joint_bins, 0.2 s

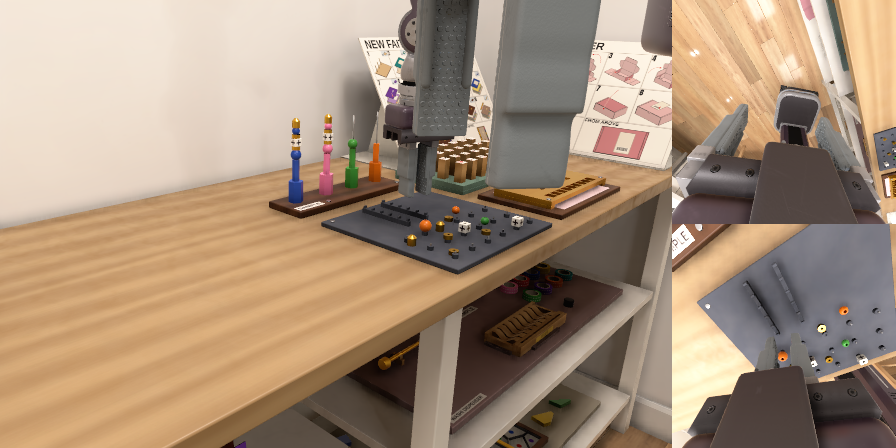R joints 37 44 40 92 -1 3 34, 321 -384 60, 0 0 -100, -94 -33 0, 20. L joints 1 20 37 83 0 41 -1, 470 197 254, 0 0 -100, 0 -100 0, 94. Torso joints 840. Base. Camera 576 457 303, -15 -93 -33, -99 15 3

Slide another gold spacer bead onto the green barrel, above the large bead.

111 123 143 140 118 107 143 55 128 128 128 128 128 128 128 255 128 128 128 128
